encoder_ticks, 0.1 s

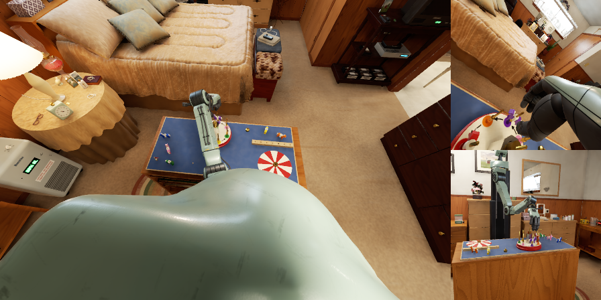R joints -35 27 89 -23 -81 22, 646 326 942, 9 -11 -99, 99 14 7, 31, tips 19 31 149, 31 81 150, 8 81 150, -14 48 79. Torso joints 671. Base. Head 21 62. Camera 70 23 1636, 45 17 -88, 37 -93 0
1644,2353,3060,1791,1123,2295,31,19,31,149,31,81,150,8,81,150,-14,48,79,671,0,0,2048,2292,2753

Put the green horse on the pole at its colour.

1591,2323,3132,1766,1059,2338,32,19,31,149,31,81,150,8,81,150,-14,48,80,671,0,0,2048,2291,2753
